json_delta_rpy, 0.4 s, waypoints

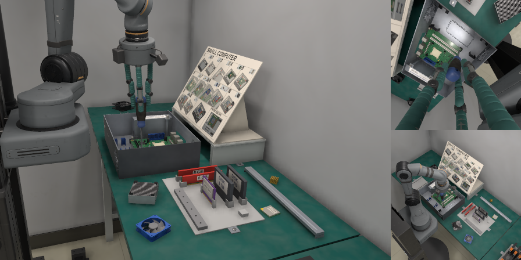R 321 61 207, 8 15 -99, -22 -96 -16, 36. Base. Camera 102 -894 491, 37 86 -35, 93 -37 5

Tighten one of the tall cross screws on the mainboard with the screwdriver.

{"arm": {"position": {"x": 0.7, "y": -0.7, "z": 7.2}, "rotation": {"roll": -0.5, "pitch": -0.3, "yaw": 12.5}, "grip": 0.00}, "base": {"forward": 0.0, "left": -0.1, "turn_left": 0.0}}
